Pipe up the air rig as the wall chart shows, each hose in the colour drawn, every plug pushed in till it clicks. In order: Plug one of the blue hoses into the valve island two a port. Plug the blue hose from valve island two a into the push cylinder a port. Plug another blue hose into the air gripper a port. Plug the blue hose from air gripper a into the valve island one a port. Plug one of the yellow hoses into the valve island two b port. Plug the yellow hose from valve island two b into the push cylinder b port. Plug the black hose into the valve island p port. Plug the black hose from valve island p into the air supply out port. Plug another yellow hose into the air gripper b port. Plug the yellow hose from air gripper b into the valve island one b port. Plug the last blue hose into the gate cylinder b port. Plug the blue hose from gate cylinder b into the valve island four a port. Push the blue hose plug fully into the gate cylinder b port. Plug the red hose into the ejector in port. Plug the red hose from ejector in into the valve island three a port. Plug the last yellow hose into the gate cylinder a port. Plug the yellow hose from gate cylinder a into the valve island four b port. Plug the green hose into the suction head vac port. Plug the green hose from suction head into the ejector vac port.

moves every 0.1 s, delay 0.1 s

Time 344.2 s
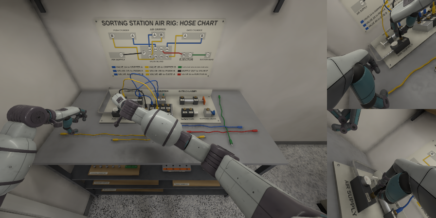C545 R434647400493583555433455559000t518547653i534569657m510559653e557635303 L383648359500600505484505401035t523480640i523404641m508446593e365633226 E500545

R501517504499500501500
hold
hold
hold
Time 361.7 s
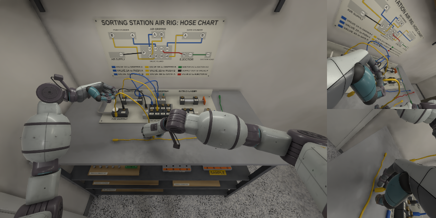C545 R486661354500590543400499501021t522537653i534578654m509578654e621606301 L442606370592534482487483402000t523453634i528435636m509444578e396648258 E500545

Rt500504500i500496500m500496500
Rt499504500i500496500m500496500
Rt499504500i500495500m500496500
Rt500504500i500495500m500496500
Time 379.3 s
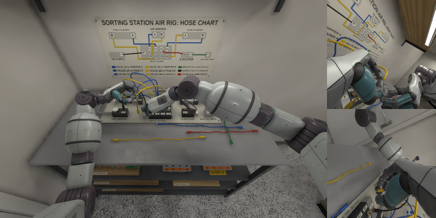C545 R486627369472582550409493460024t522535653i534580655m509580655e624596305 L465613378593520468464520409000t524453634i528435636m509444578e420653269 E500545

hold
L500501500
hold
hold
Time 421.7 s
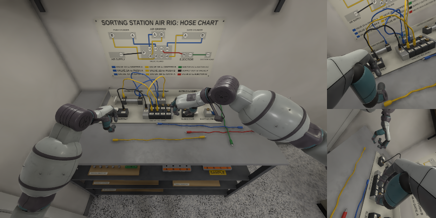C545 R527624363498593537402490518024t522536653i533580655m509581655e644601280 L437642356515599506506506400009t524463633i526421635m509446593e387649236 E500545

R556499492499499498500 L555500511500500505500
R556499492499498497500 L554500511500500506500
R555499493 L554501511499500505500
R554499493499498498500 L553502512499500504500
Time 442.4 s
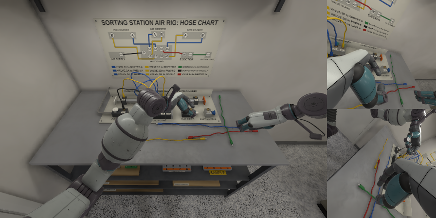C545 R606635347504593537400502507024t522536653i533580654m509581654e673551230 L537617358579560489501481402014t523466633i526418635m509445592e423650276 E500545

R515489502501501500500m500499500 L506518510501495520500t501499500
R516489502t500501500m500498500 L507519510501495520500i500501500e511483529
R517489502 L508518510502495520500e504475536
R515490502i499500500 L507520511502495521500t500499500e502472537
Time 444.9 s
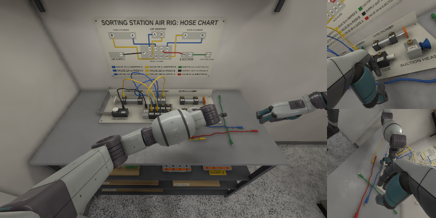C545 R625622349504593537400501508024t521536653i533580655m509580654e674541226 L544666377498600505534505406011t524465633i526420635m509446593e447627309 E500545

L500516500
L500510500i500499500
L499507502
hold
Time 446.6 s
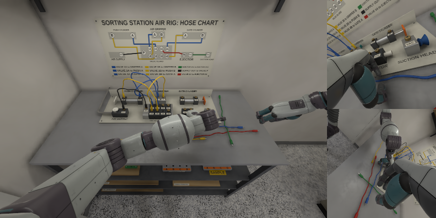C545 R625622349504593538400501508024t521536653i533580655m509580654e674541226 L545669376499600508534508406012t524465633i526418636m509446593e446630307 E500545

Lt500511501i498483500
Li498486500
Li499488500
Li499492500
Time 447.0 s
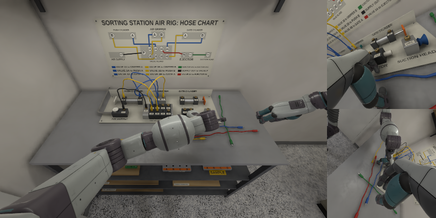C545 R625622349504593538400501508024t521536653i533580655m509580654e674541226 L545669376499600509534509406030t524476634i524405635m509446593e446630307 E500545

hold
Li499495500
Li500496501
Li500497501
Li500498501
Li500498500
Li500498500
Li500499500
L499501504t500499499i500502499
L498497505495500500500t500495499i501507499
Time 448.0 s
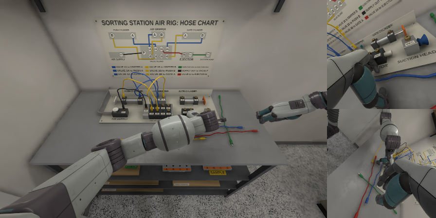C545 R625622349504593538400501508024t521536653i533580655m509580654e674541226 L545669376498600509534509406031t524476634i524405636m509446593e446630307 E500545

L498494505t500492500i501510500
L498495504t500490500i501511500
Lt500492500i501504500
Lt500499500i501504500
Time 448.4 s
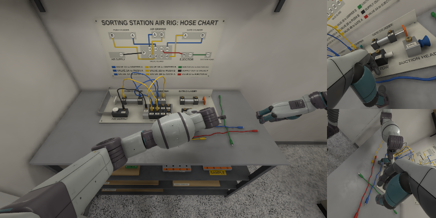C545 R625622349504593537400501508024t521536653i533580655m509580654e674541226 L544668377498600506534506406018t524469633i525415635m509446593e447629307 E500545

Li500502500
Lt500501500
L500501500t500497500
L500503500t500498499i500503499m500500499
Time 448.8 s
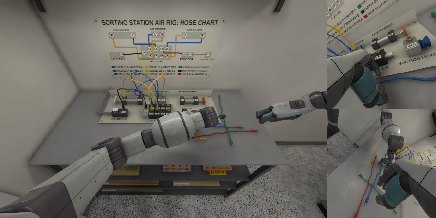C545 R625622349504593538400501508024t521536653i533580655m509580654e674541226 L544667377499600505534505406014t524467633i526419635m509446593e447629308 E500545

L500505500t500499500i500501500m499500500
L500506500t500499500i500501500
L500506500i500499500
L500508500i500498501
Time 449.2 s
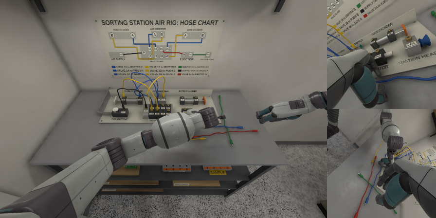C545 R625622349504593538400501508024t521536653i533580655m509580654e674541226 L544669377499600506534506406011t524465633i526421635m508446593e447629307 E500545

L500509501
L499509501
L499511501
hold
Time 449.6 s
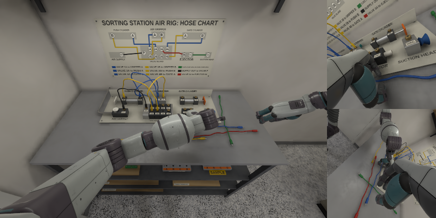C545 R625622350504593538400502508024t521536653i533580655m509580654e674541227 L544670377499600507534507406010t524464633i526421634m508446593e447630307 E500545

Li499497503
hold
Li499496503
L500501502500500500500i499496504
hold
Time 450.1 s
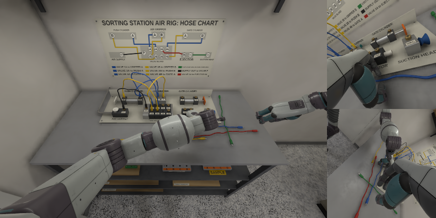C545 R625622349504593537400502508024t521536653i533580655m509580654e674541227 L544670377499600508534508406010t524464633i526421633m508446593e447630307 E500545

L500502502i499495504
hold
hold
hold
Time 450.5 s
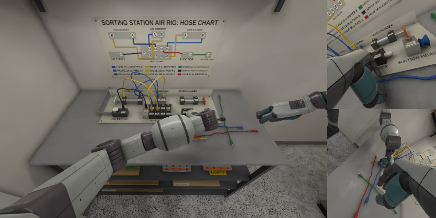C545 R625621349504593538400501508024t521536653i533580655m509580654e674541226 L544669377499600509534509406011t524464633i526420635m508446593e446630306 E500545

Li499495503
L500501501500500500500
hold
Li499496502
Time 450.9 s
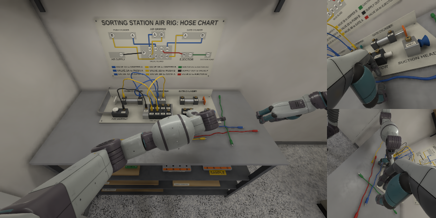C545 R625622349504593538400501508024t521536653i533580655m509580654e674541226 L545669377499600509534509406012t524464633i526418637m508446593e446630306 E500545

Li499497501
L500500500500500500500
Li499498500
hold
Li501502499
Li501503498
Lt500502500i501501498m501500500
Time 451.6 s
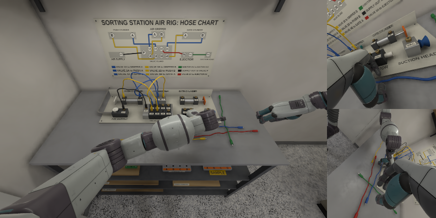C545 R625622349504593538400501508024t521536653i533580655m509580654e674541226 L545669377499600509534509406013t524464633i525416637m508446593e446630306 E500545

Lt500506500i500497499
Lt500509500i499492500
Lt500511502i498490501
Lt499507500i498491500
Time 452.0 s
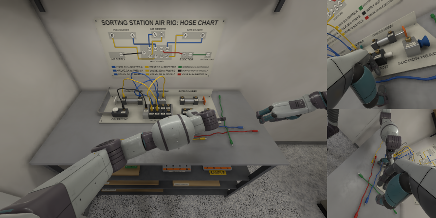C545 R625622349504593538400501508024t521536653i533580655m509580654e674541226 L545669377499600509534509406021t524471633i525414635m509446593e446630306 E500545

Lt500504500i499493500
Li499494500
hold
Li499495500
hold
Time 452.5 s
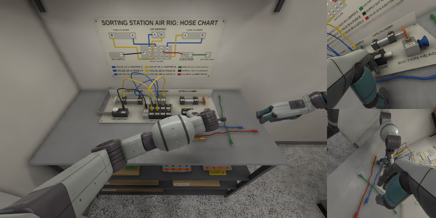C545 R625622349504593538400501508024t521536653i533580655m509580654e674541226 L545669376499599510534510407029t524477634i524408635m509446593e446631306 E500545

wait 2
L498499504495500501500t500497499i500502500
L497498504494500501500t500494499i501506500
Lt500491500i501509500
Lt500490500i501505500
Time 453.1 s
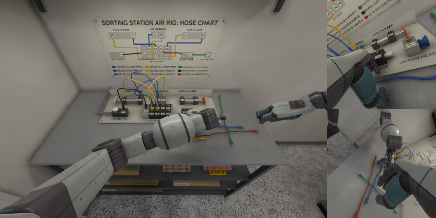C545 R625621349504593538400501508024t521536653i533580655m509580654e674541226 L544668377498600507534507406025t524474633i525411635m509446593e447630307 E500545

Li501505500
Lt500501500i501504500
Lt500502500i500503500
Lt500501500
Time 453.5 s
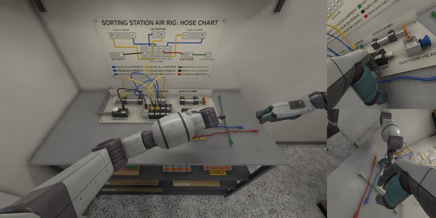C545 R625622349504593537400501508024t521536653i533580655m509580654e674541226 L544668377498600506534506406013t524465633i526418635m509446593e447630307 E500545

L500502500t500497500
L500505500t500498499i500503499m500500499
L500507500t500494498i501506498m500500496
L500508500t500493497i501508497m500501496
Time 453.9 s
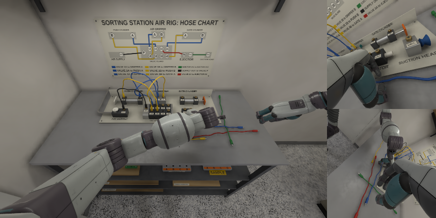C545 R625622349504593538400501508024t521536653i533580655m509580654e674541226 L544669377498600506534506406012t524465633i526420635m509446593e447630307 E500545

L500509500t500500501i500497502m500500501
L500508500i499493504
L500510499i498490505
L500512500i498490505
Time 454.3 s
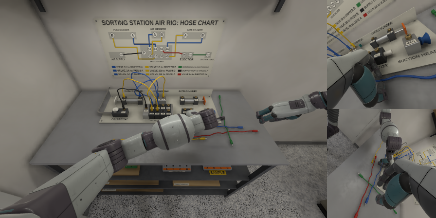C545 R625622349504593538400502508024t521536653i533580655m509580654e674541226 L544670377498600506534506406006t524463633i527426632m509446592e447631306 E500545

L500513501i498489506
Li498489507
Li498488508
Li497487508
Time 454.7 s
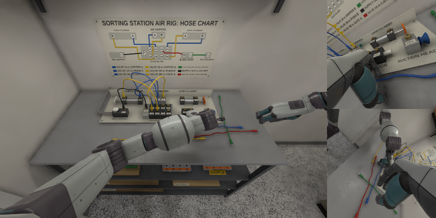C545 R625622350504593538400502508024t521536653i533580655m509580654e674541227 L545671377499600507534507406009t524464633i527423631m509446593e447631307 E500545

Rt500498500i500502500m500502500 Lt500497500i498492507
Rt500494500i500505500m500506500 Lt500494500i499499505
Rt500491500i500509500m500509500 Li500500504
Rt500491500i500508500m500509500 Lt500495500i500500504
Li499500505
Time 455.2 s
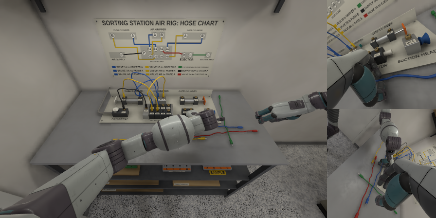C545 R625622349504593537400502508034t521531653i533585655m509585654e674541227 L544671377499600507534507406003t524459633i527425631m509446593e447631306 E500545

Lt499497500
Lt499497500
Lt500496500i500500504
Lt500496500
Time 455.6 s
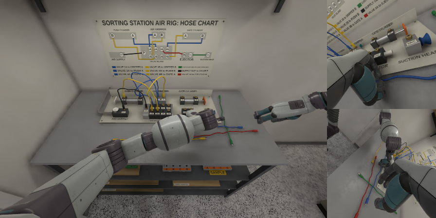C545 R625622349504593537400502508045t521525653i533590655m509591654e674541227 L544670378499600508535507406000t524456634i527427631m509446593e447631306 E500545

Lt500496500
Lt500496500i499500504
Lt500496500
Lt500496500
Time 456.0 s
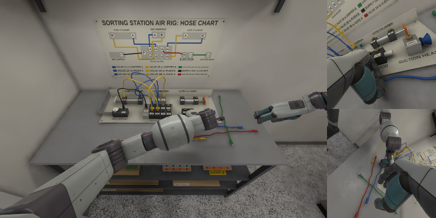C545 R625622349504593537400502508045t521525653i533590655m509591654e674541226 L544670378499600508535508407000t524451634i528428631m509446593e447631306 E500545

Lt500496500
Lt500495500i499500504
hold
hold
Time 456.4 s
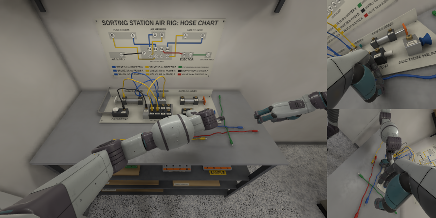C545 R625622349504593538400502508045t521525653i533590655m509591654e674541226 L544670378499600507535507407000t524447634i527428632m509446593e447631306 E500545

hold
L501510498t500499499
L501497498t500497498i499497503
L501482498t502490494i501504500m500500498e499493507
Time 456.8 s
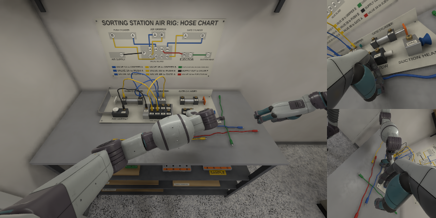C545 R625622349504593538400502508045t521525653i533590655m509591654e674541226 L544670378499600507535507406000t524445634i527428632m509446593e447631306 E500545

L500467498498501497500t503483489i502512494m500501496e494490509
L498457498499502492500t505479485i504519489e488491506
L496457495498504487500t504484487m500500496e480498499
L496456494498505483500t503489490i503514493m500500496e476502496
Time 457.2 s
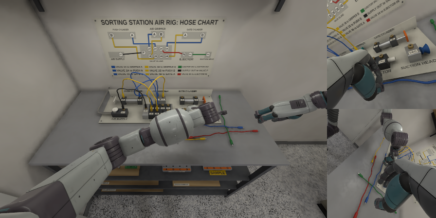C545 R625621349504592538400501508045t521525653i533590655m509591654e673540225 L544658376504600506533504406000t524442632i527428633m509446589e444628308 E500545

L496453494498505481500t502493493i502509495m500500496e475503494
L496451495497505480500t502497495i502505497m500500496e478503494
L496450495497505480500t501501498i500500499m500500496e480503494
L496451494498506480500t500505500i499495502m500500496e478498498
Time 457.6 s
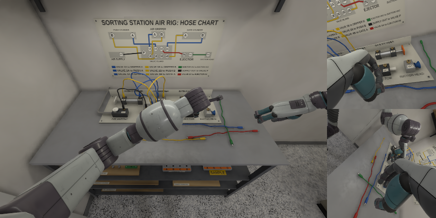C545 R625621349504592538400501508045t521525653i533590655m509591654e674541226 L544638374529596502526494404000t524444631i528430632m509446584e435629307 E500545

L496451494498506480500t500505501i499494502m500500496e478497499
L496451494498505480500t499504501i499496502m500498498e483500496
L496458493498505480500t499503502i499499502m499499512e487506491
L497464493498505480500
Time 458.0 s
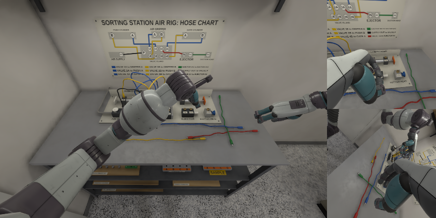C545 R625621349504593538400501508045t521525653i533590655m509591654e674541226 L543617371555584497516486402000t524449631i528424634m509446580e428628306 E500545

L497469491498505480500t500500501i500502501
R499502501 L497472489498506480500i500504500
R492507508 L497475489498506479500
R485513516 L497480490498505479500t500499500i500504500
